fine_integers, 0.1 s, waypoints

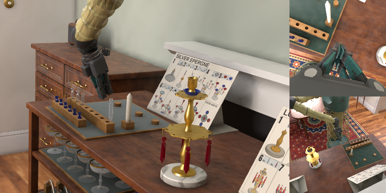R 624 -189 202, 42 6 -91, 13 -99 -1, 1. Base. Camera -111 -1728 657, 49 83 -26, 87 -49 7
62394,-18890,20199,-30246,-1972,-6680,149,0,0,0

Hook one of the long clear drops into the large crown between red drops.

62241,-21801,20151,-30293,-2076,-6633,0,4,4,4
